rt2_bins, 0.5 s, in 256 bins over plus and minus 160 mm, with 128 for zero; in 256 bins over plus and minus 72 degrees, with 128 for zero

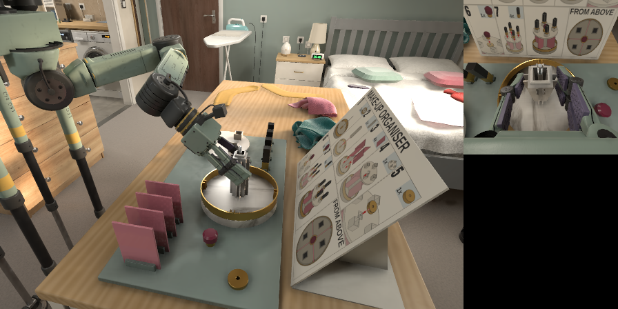R 784 -89 115, 77 1 -64, 1 -100 0, 54. Base. Camera 860 -587 458, -17 84 -52, 98 21 1

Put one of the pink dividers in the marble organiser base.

0 128 128 164 128 128 128 140 128 128 128
